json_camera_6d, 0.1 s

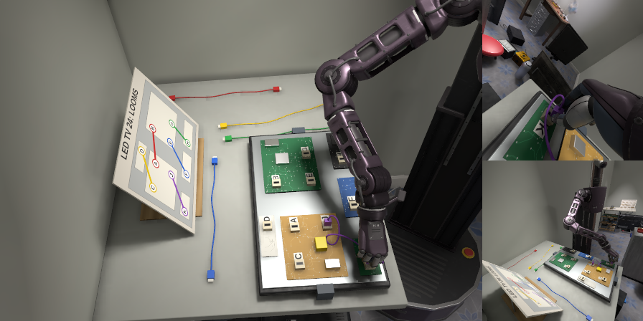R 311 238 1014, -3 70 72, 7 72 -69, 0, tips 15 28 105, 14 47 106, 3 32 88, -8 34 50, -18 33 45. Base. Camera 1040, -6 -62 -78
{"arm": {"position": [0.311, 0.238, 1.014], "rotation": [0.997, -0.028, 0.071, 0.070, 0.718, -0.693], "gripper": 0.000, "thumb": [0.015, 0.028, 0.105], "index": [0.014, 0.047, 0.106], "middle": [0.003, 0.032, 0.088], "ring": [-0.008, 0.034, 0.050], "little": [-0.018, 0.033, 0.045]}, "base": [0.000, 0.000, 0.000]}

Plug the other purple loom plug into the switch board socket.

{"arm": {"position": [0.310, 0.239, 1.015], "rotation": [0.997, -0.027, 0.072, 0.070, 0.719, -0.691], "gripper": 0.000, "thumb": [0.014, 0.039, 0.102], "index": [0.015, 0.037, 0.102], "middle": [0.004, 0.031, 0.087], "ring": [-0.008, 0.034, 0.050], "little": [-0.017, 0.033, 0.046]}, "base": [0.000, 0.000, 0.000]}
